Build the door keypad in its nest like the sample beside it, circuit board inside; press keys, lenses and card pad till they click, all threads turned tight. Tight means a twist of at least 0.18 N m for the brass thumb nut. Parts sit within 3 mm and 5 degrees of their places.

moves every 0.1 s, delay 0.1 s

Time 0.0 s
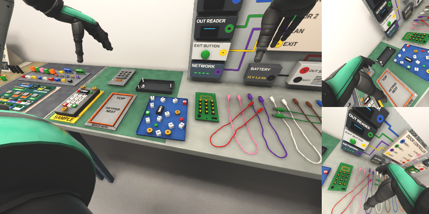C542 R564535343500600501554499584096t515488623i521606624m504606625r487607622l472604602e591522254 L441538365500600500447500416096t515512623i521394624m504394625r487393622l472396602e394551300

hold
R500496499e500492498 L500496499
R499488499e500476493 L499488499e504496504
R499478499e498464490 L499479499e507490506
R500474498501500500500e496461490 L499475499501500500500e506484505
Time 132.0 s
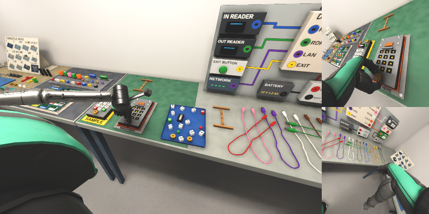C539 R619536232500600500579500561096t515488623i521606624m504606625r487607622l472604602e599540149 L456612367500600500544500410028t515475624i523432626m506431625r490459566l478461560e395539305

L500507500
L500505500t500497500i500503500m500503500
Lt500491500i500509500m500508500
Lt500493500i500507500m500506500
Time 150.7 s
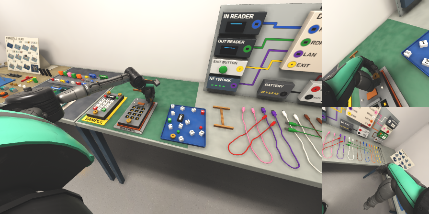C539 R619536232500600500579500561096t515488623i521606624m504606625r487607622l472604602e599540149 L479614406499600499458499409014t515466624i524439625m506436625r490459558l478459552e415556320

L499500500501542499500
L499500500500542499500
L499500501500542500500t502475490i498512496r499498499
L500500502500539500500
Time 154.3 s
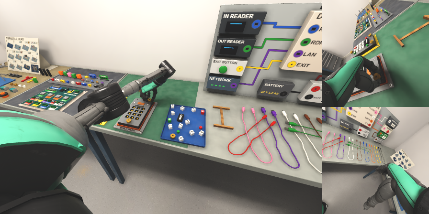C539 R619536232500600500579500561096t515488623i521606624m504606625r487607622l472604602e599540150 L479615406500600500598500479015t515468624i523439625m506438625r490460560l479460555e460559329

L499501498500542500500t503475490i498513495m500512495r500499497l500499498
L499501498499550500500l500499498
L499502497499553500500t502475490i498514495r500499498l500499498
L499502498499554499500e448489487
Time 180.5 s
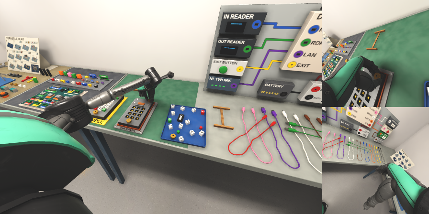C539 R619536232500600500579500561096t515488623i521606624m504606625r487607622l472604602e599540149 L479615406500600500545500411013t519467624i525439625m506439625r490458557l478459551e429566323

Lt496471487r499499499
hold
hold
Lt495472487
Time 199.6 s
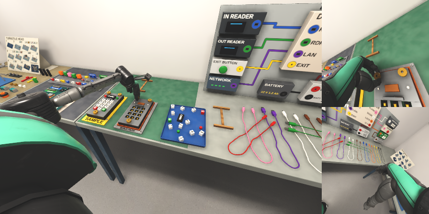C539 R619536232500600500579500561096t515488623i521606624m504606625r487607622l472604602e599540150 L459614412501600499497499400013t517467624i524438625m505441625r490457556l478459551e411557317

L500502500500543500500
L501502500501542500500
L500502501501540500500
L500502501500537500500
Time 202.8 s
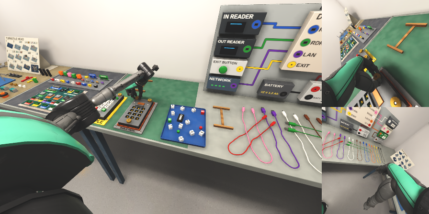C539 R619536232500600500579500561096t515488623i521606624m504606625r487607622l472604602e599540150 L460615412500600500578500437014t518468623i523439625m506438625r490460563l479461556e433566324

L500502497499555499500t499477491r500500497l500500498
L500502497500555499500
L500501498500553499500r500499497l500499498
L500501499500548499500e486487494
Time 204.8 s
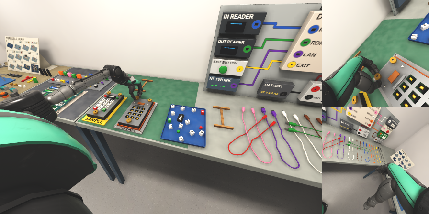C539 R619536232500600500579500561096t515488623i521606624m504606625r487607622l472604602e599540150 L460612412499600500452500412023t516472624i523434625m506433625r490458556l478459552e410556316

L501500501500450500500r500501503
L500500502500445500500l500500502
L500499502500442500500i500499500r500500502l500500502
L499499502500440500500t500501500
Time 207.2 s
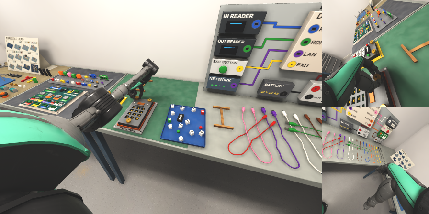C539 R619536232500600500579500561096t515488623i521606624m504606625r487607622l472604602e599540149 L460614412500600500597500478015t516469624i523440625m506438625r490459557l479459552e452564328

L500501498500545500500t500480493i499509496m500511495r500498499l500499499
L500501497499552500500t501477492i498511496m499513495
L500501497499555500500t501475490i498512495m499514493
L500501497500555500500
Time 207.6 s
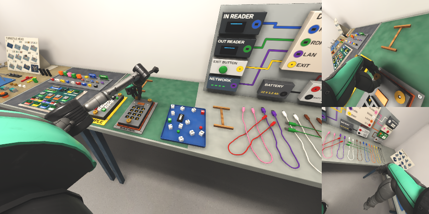C539 R619536232500600500579500561096t515488623i521606624m504606625r487607622l472604602e599540149 L460614412500600500562500421015t516468624i524439625m506438626r490458556l478458551e430569322

L500501497500555499500t500476491i498513495
L500501497500554499500t500477491e468482488
L500501498500550499500
L499501499500546499500e491488499
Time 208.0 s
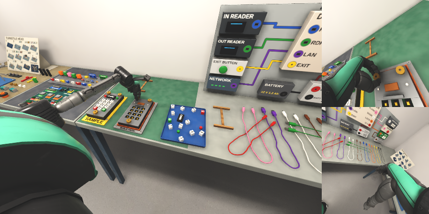C539 R619536232500600500579500561096t515488623i521606624m504606625r487607622l472604602e599540149 L460614412499600500488500401014t515467623i524439625m506437625r490457556l478458551e413564315

L499500499500544499500
L499500500500543499500
L499500501500542500500
L499499501500540500500
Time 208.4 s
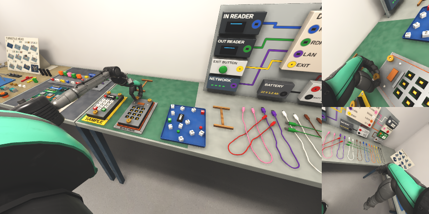C539 R619536232500600500579500561096t515488623i521606624m504606625r487607622l472604602e599540149 L460614411499600499431499428014t515467623i524439625m506437625r490457556l478458551e413561316

L498499502501538500500
L499499502501533499500t501484494i498509497m500511495
L500498501501516500500t500495499i499503499m500503499
L500497500500497500500t499500500i500499500m500499500
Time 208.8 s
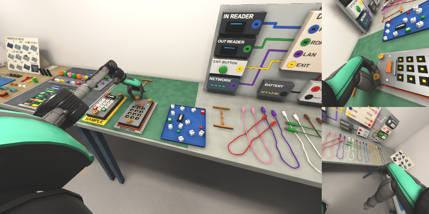C539 R619536232500600500579500561096t515488623i521606624m504606625r487607622l472604602e599540149 L460615411500600500405500470015t515468623i524439625m506438625r490457556l478458551e428561324

L499495500500477501500t499500500i500498500m500498500
L499493499500464500500t500501500i500498500m500498500
L501493498500459499500t500501500i500498500m500498500
L501497498500458499500t500503500i500497500m500497500
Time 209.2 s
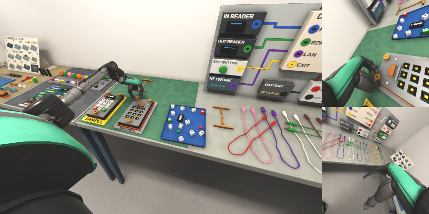C539 R619536232500600500579500561096t515488623i521606624m504606625r487607622l472604602e599540149 L460613412499600500422499438019t515470624i524437625m506435626r490457556l478458551e419562320

L502500499499457500500t500503500i500497500r500501502l500501501e483497489
L503501499499454500500t500503500i500497500r500501504l500502504e497513492
L502500500500450499500i500498500l500501503e510522497
L500500501500446500500t500502501r500501506l501501505
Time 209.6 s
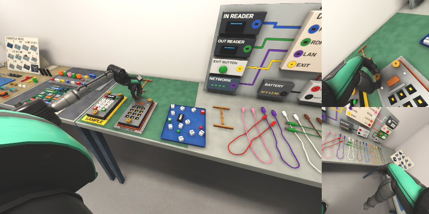C539 R619536232500600500579500561096t515488623i521606624m504606625r487607622l472604602e599540150 L460612411500600499475499403025t515473624i524433625m506432626r490459559l478460553e411563315

L499499502500443500500i500499500l501501504
L500500501500441500500r500501505l501501504
L500500501500440501500r500500502
L500501501499442501500t501494500i500504501m501506500r500500502l500500502
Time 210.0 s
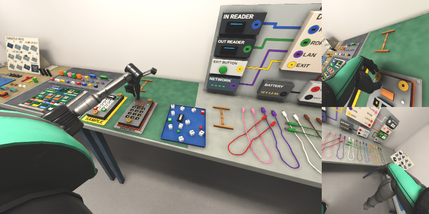C539 R619536232500600500579500561096t515488623i521606624m504606625r487607622l472604602e599540150 L460612412501600500555500416028t514475625i524432625m506432626r490460564l479461558e423571318

L501503501499447501500
L501505501499452500500t500494499i500505500m500506499
L501505500499462500500i500504500m500502500
L500504499499476501500t501492498i499504499m500504499
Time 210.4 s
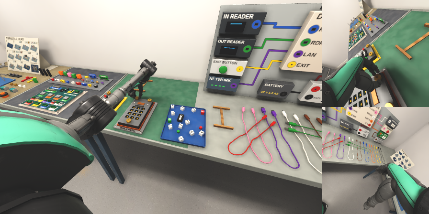C539 R619536232500600500579500561096t515488623i521606624m504606625r487607622l472604602e599540149 L460614412501600501597499475018t515470625i524437626m506437626r490460566l479461559e447569326

L500503498499500501500t502491498i499504499m500505498r500500498l500500498
L500502498500523500500t502489497i499504498m499507497r500500497
L500502498500537500500t501489497i500505498m499508497l501500497e450522487
L500502498499546500500t500488497r500500497
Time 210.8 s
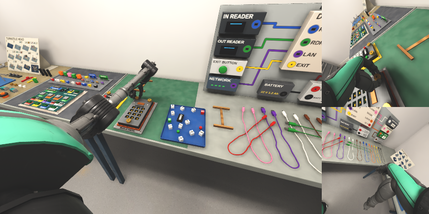C539 R619536232500600500579500561096t515488623i521606624m504606625r487607622l472604602e599540149 L460614412500600501594500467016t517468624i523438625m506437625r490459564l478461558e450568326

L501502497499552500500t498487496i499506498l501499498
L501502497499555500500t498486496m500508497r500499498l500499498
L501503497499556500500
L500503497499556500500t498485495i499507498m500509496r499499498l500499498
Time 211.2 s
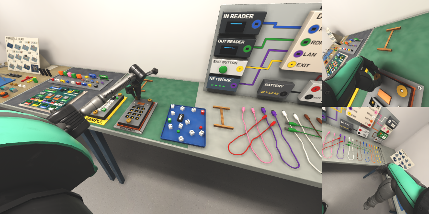C539 R619536232500600500579500561096t515488623i521606624m504606625r487607622l472604602e599540150 L460614412500600500548500412015t517468624i524439625m506437625r490459561l479460555e427572319

L500503497500555500500t498484495i499508498m500510496
L500502498500552499500
L500502498500549499500t498483494i498510497m500512495r500499499e487485499
L500502499500547499500t498481494r500499499l500500499
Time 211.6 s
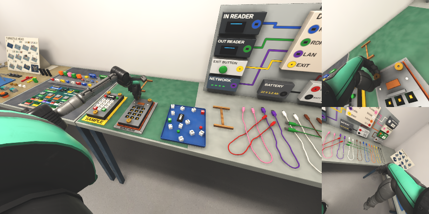C539 R619536232500600500579500561096t515488623i521606624m504606625r487607622l472604602e599540150 L460614412500600499473499404014t517467624i524439625m506437625r490458559l479459554e414567314

L499502500500546500500
L499501500500545500500t499479492i499510496m499513494r500500498
L499501501501542500500t499478491m499514494l500500499
L499501501501539499500t499477491i498511496
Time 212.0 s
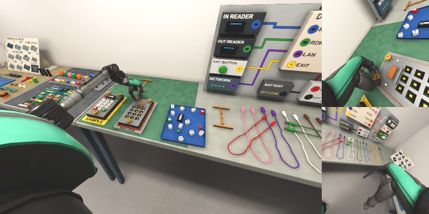C539 R619536232500600500579500561096t515488623i521606624m504606625r487607622l472604602e599540150 L459614412499600499420499440014t516467624i524440625m506437625r490458558l478459553e418565318

L499500501501532499500t499484495i498507498m500509496
L500499501500515500500t500496499i499502499m500502499r500500501
L500498501500495500500t500501500i500499500m500499500l500500501
L500496500500476500500t500501500i500499500m500498500
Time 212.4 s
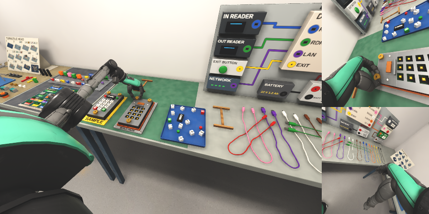C539 R619536232500600500579500561096t515488623i521606624m504606625r487607622l472604602e599540149 L460614412500600499405499468016t517468624i524439625m506437625r490458558l478459552e430561325

L500494499500464500500t499501500i500498500m500498500
L501494498500458500500t500502500i500498500m500498500
L502497498500456499500t499505500i500496500m500496500r500501502l501500501e473503482
L504499498500454499500i500495500m500497500r500500502e490515485
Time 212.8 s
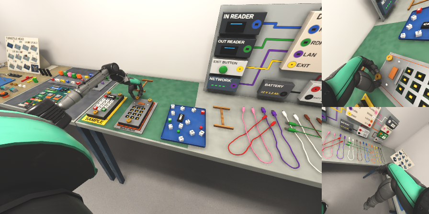C539 R619536232500600500579500561096t515488623i521606624m504606625r487607622l472604602e599540150 L460612412499600500434499425020t516470624i524436625m506434626r490458558l478459553e417565317

L503500500500451499500r500500502l501502503e505522491
L500500501500447499500r500500502l501502503
L499500501500444500500l500501503
L500499501499442500500m501500500r500500502l500501502
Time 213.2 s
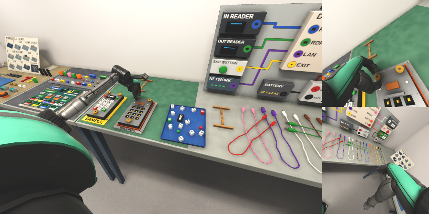C539 R619536232500600500579500561096t515488623i521606624m504606625r487607622l472604602e599540150 L460612412500600500501500400028t515474624i524432625m506431626r490459561l479461556e416571313

L501499501499441500500r500500502l500500502
L501500501499441501500t500499500m500502500r500501504l500500503
L501502501499444501500t500495500i500506500m500506500
L501504501499448501500i500509500
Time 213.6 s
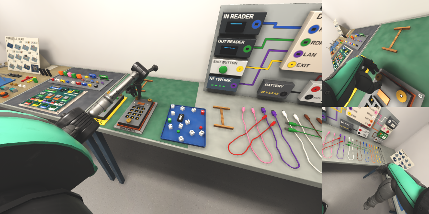C539 R619536232500600500579500561096t515488623i521606624m504606625r487607622l472604602e599540150 L460612412501600500575499434027t515474624i524432625m506432626r490459565l478461559e434575319

L500505500499455500500i500504500m500506500
L501504499499466500500t500501500i500504500m500505500l501500500
L501503499499478501500t500493498i499502499m500504498l501500499
L501501499499489501500t502482495i499507498m499508496r500500497l501500497
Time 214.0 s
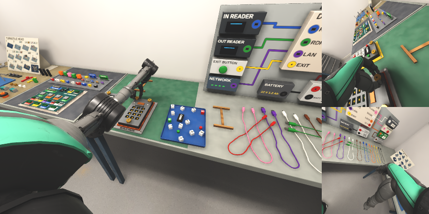C539 R619536232500600500579500561096t515488623i521606624m504606625r487607622l472604602e599540150 L460614412501600500599499487019t515472624i524438625m506438626r490460566l479461560e455567327

Lt503475491i498509496m499511494
L500500499500500500500t502481494i499507498m499509496r500500497l501500497
Li498508497m500510496r500500497l501500497
Lt502482494i498509497
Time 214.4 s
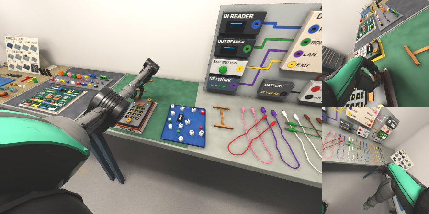C539 R619536232500600500579500561096t515488623i521606624m504606625r487607622l472604602e599540149 L460615412500600500600500492015t515468624i524439625m506438625r490460563l479461557e459564328

L499500500500504500500t502481494i498510497m500511496r500500497l500500498
L500500500500518500500t502480493r500500497l500500498
L500500499500530500500t502479492m500511495l500500498
L500501499500538500500t502476491i498511496m500512494r500499497l500499498e453525484
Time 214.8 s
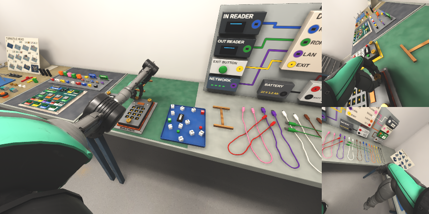C539 R619536232500600500579500561096t515488623i521606624m504606625r487607622l472604602e599540150 L460615412500600500597500475014t516468624i524439625m506439625r490460559l479461554e455568326

L500501499499545500500t501474490i498513495m500513494
L501501498499552500500
L501501498500555500500r499499499l500499499
L501502498500555499500
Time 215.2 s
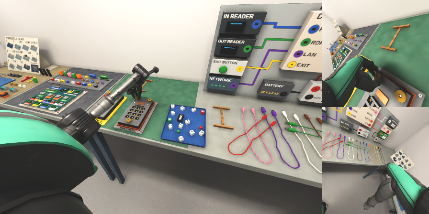C539 R619536232500600500579500561096t515488623i521606624m504606625r487607622l472604602e599540149 L460614412500600500560500420014t517468624i524439625m506439625r490459557l479460552e435576319

L501502498500554499500e458489486
L501501498500554499500t500475490r500498499l500499499
L500501499500551499500
L500501499500548499500t501477491m500515493
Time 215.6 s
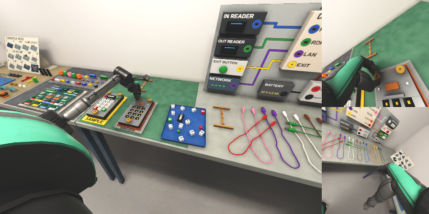C539 R619536232500600500579500561096t515488623i521606624m504606625r487607622l472604602e599540150 L460614412499600500495500400013t516467624i524439625m506438626r490458556l478459551e417572313

L500501500500547500500
L500501501500547500500
L499501501500545499500
L499500501500540499500
